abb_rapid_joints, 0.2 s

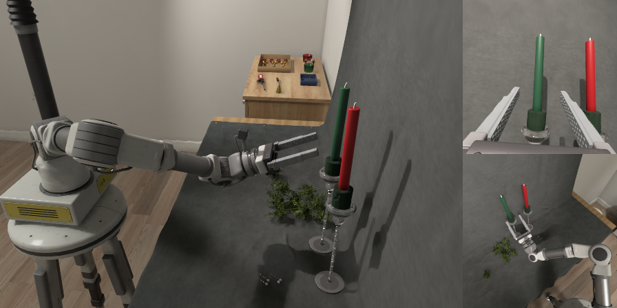R joints 46 69 61 107 -26 -76 136, 709 -27 317, 91 -4 40, -4 -100 0, 72. Torso joints 265. Camera 625 -811 729, -12 86 -50, 99 14 -1
MoveAbsJ [46.0,68.6,60.9,107.2,-25.9,-76.1,135.6], vmax, fine, tool0;
g_MoveTo 72.4;
Set_torso [265.0];

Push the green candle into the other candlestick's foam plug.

MoveAbsJ [48.5,67.6,61.5,113.5,-26.3,-80.0,134.3], vmax, fine, tool0;
g_MoveTo 80.0;
